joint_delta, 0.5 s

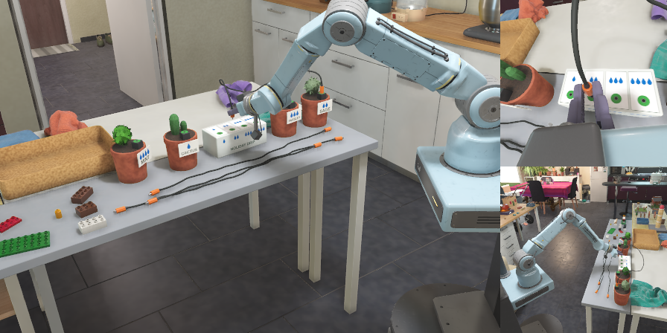R joints -2 55 -25 96 33 -31 15, 726 -244 900, 71 -55 -44, -61 -79 0, 12. Torso joints 507. Base. Camera 537 1239 1484, 8 -88 -46, -100 -7 -4

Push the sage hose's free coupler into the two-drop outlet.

R512545513483509462524488 B500500500
